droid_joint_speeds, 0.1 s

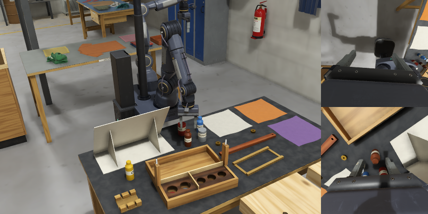R joints 58 -6 -28 139 -9 26 39, 68 -425 145, 0 -1 -100, -88 47 -1, 65. L joints -8 8 3 73 -21 103 7, 407 273 482, 0 0 -100, 0 -100 0, 110. Torso joints 590. Base. Camera -620 -1711 1060, 33 81 -48, 92 -40 -4

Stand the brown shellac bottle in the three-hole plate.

[0.03, 0.06, 0.05, 0.10, -0.05, -0.16, 0.20, 0.41, 0.00, 0.00, 0.00, 0.00, 0.00, 0.00, 0.00, 0.00, 0.000, 0.000, 0.000, 0.00]
